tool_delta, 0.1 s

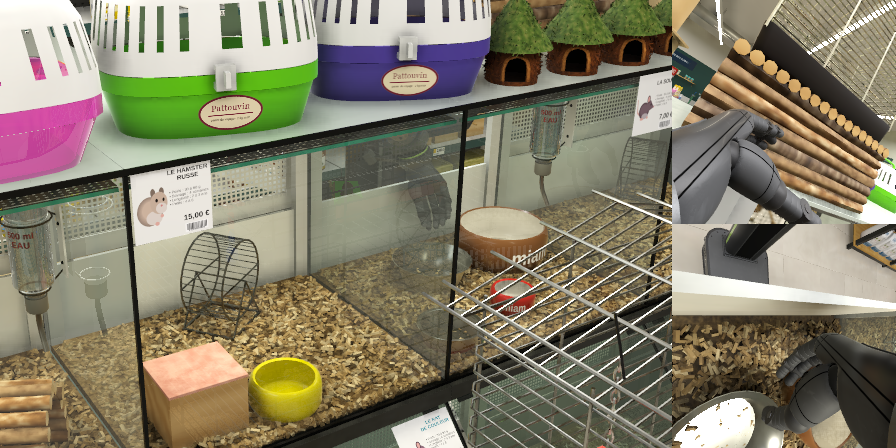R 184 718 1664, 16 82 -55, 39 46 80, 32, tips 12 17 105, 18 62 105, 3 62 105, -10 62 102, -23 64 92. L 303 314 1940, -63 6 -77, -69 42 60, 81, tips 13 10 103, 18 -89 104, 3 -90 105, -11 -90 102, -24 -88 86. Camera 797, 0 40 92, 100 -1 0

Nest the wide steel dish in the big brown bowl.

R495496504493493483500t500500500i500500500m500500500r500500500l500500500 L500500500500500500500
